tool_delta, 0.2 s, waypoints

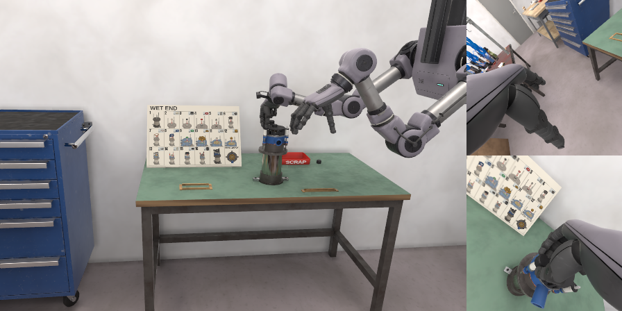R 161 365 1642, 1 100 0, -18 0 98, 24, tips 13 28 124, 22 66 125, 5 67 125, -12 43 56, -28 40 50. L 245 240 1046, 0 100 0, 100 0 6, 96, tips 15 12 123, 26 -105 124, 5 -106 125, -16 -106 122, -40 -102 103. Base. Camera 653, 1 30 95, 100 -4 0

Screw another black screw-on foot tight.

R499501500500500441503t500499500i500501500m500501500r500500500l500500500 L500500500t500500500i500500500m500500500
